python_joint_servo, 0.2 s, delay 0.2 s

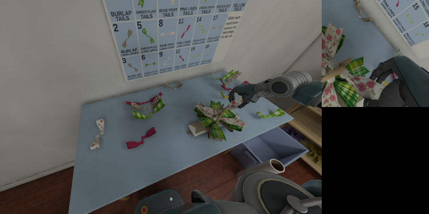R joints 71 112 -76 113 85 -46 -3, 384 -512 998, 2 -19 -98, 100 10 0, 32, tips 16 19 125, 24 67 125, 6 66 126, -10 43 56, -22 42 51. Torso joints 690. Base. Head -17 49. Camera 125 -29 1408, 63 -19 -75, -30 -96 0
arm.servo_j([1.236, 1.951, -1.333, 1.980, 1.490, -0.802, -0.048])
arm.gripper.move(0.032)
arm.move_thumb(0.016, 0.019, 0.125)
arm.move_index(0.024, 0.067, 0.125)
arm.move_middle(0.006, 0.066, 0.126)
arm.move_ring(-0.010, 0.043, 0.056)
arm.move_little(-0.022, 0.042, 0.051)
torso.move(0.690)
base.move(0.000, 0.000, 0.000)
head.move(-0.301, 0.850)

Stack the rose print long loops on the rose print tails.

arm.servo_j([1.189, 1.924, -1.454, 1.969, 1.388, -0.647, 0.015])
arm.gripper.move(0.018)
arm.move_thumb(0.019, 0.051, 0.115)
arm.move_index(0.022, 0.051, 0.121)
arm.move_middle(0.005, 0.051, 0.120)
arm.move_little(-0.021, 0.041, 0.052)
